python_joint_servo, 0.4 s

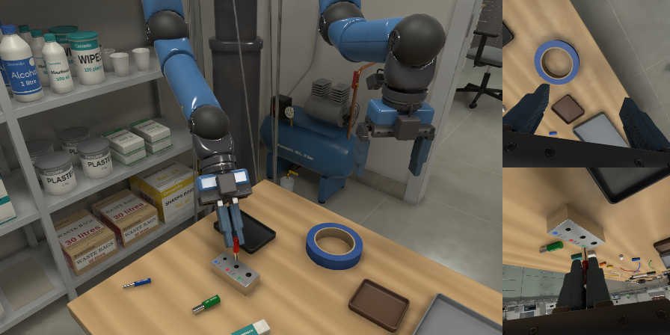R joints -20 16 60 -6 -32 8, 640 -23 81, 68 19 -71, -27 96 -1, 9. L joints 4 26 78 0 -104 -4, 588 255 195, 0 0 -100, 0 100 0, 94. Torso joints 845. Camera 1156 -25 552, -85 5 -52, 6 100 1
right.servo_j([-0.353, 0.277, 1.054, -0.110, -0.551, 0.144])
right.gripper.move(0.009)
left.servo_j([0.078, 0.454, 1.356, 0.000, -1.811, -0.078])
left.gripper.move(0.094)
torso.move(0.845)

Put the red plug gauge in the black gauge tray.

right.servo_j([-0.356, 0.265, 1.108, -0.060, -0.643, 0.245])
right.gripper.move(0.000)
left.servo_j([0.078, 0.454, 1.357, 0.000, -1.811, -0.078])
